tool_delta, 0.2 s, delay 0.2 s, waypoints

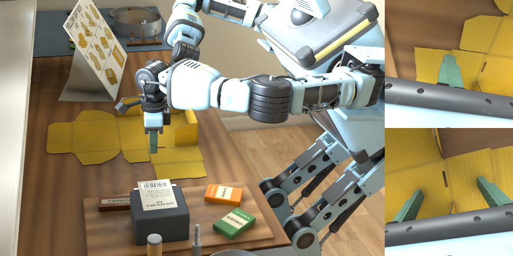R -91 806 1584, -40 91 -8, -18 0 98, 99. L -88 767 1280, -1 100 -1, -10 1 100, 0. Base. Camera 823, 1 48 88, 100 -2 0

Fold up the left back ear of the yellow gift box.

R492500515499499501501 L531500516501500493501
